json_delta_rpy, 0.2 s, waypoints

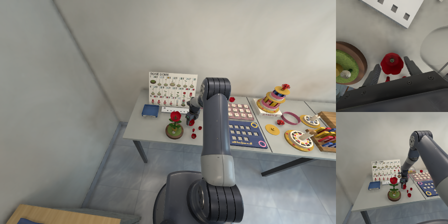R 585 28 38, 0 0 -100, 70 -71 0, 68. Base. Head 6 50. Camera 18 161 824, 63 6 -77, 10 -100 0

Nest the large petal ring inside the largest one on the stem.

{"arm": {"position": {"x": 0.1, "y": 0.4, "z": 0.0}, "rotation": {"roll": 0.1, "pitch": -0.3, "yaw": 0.0}, "grip": 0.55}, "base": {"forward": -0.7, "left": -0.5, "turn_left": 0.0}, "head": {"pan": 0.5, "tilt": 0.1}}
